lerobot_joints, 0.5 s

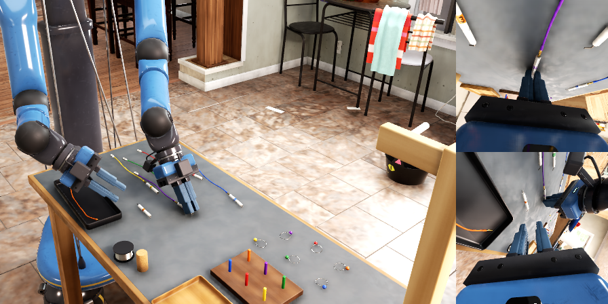R joints 19 15 91 49 -79 0, 634 -233 73, 59 57 -57, 2 70 72, 20. L joints -31 47 37 -23 -56 43, 726 -88 18, 57 3 -82, -6 100 0, 6. Torso joints 624. Camera 1544 -678 719, -67 57 -48, 64 77 3
{"right_j1.pos": 19.0, "right_j2.pos": 15.3, "right_j3.pos": 90.8, "right_j4.pos": 48.6, "right_j5.pos": -78.6, "right_j6.pos": -0.2, "right_grip.pos": 21, "left_j1.pos": -31.0, "left_j2.pos": 47.4, "left_j3.pos": 36.8, "left_j4.pos": -22.9, "left_j5.pos": -56.5, "left_j6.pos": 42.7, "left_grip.pos": 6, "t1.pos": 623.9}

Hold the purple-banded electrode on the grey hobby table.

{"right_j1.pos": 13.9, "right_j2.pos": 16.5, "right_j3.pos": 87.5, "right_j4.pos": 49.2, "right_j5.pos": -75.2, "right_j6.pos": 0.5, "right_grip.pos": 21, "left_j1.pos": -29.9, "left_j2.pos": 44.6, "left_j3.pos": 44.0, "left_j4.pos": -18.5, "left_j5.pos": -58.0, "left_j6.pos": 40.3, "left_grip.pos": 0, "t1.pos": 623.9}
